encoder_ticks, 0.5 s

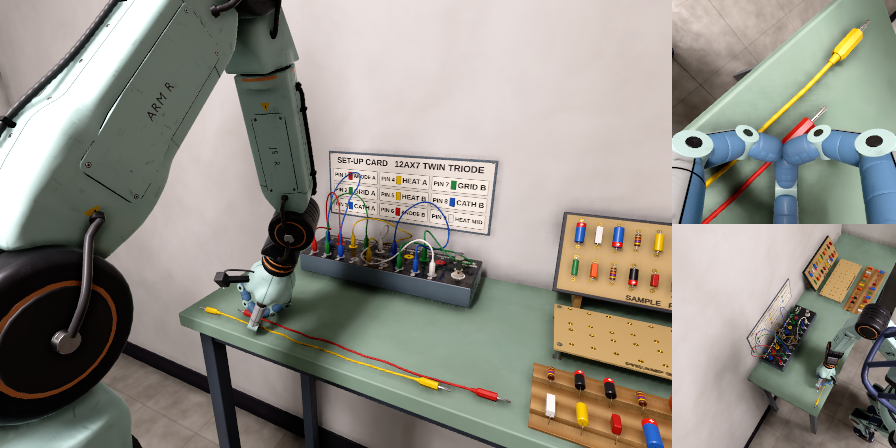R joints -13 27 129 70 28 -89, 321 201 3, -4 47 -88, 83 51 23, 1, tips 0 -10 131, 8 3 127, -5 5 132. Torso joints 231. Base. Camera -65 -344 428, 71 61 -34, 64 -76 -3
1903,2361,3516,2842,2361,1039,1,0,-10,131,8,3,127,-5,5,132,231,0,0,2048

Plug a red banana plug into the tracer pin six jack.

1901,2345,3518,2819,2365,1064,0,0,-1,126,1,1,124,7,-4,121,231,0,0,2048
